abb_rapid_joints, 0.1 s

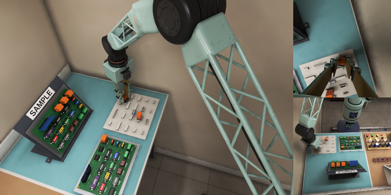R joints 34 46 88 -1 47 -9, 738 -489 40, -2 0 -100, -42 -91 1, 31. Torso joints 28. Camera 388 162 907, 20 -60 -77, -95 -31 -1
MoveAbsJ [34.5,46.1,88.2,-0.7,46.8,-8.9], vmax, fine, tool0;
g_MoveTo 31.0;
Set_torso [27.6];

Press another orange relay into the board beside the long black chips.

MoveAbsJ [34.5,46.1,88.4,-0.6,46.6,-9.0], vmax, fine, tool0;
g_MoveTo 24.1;
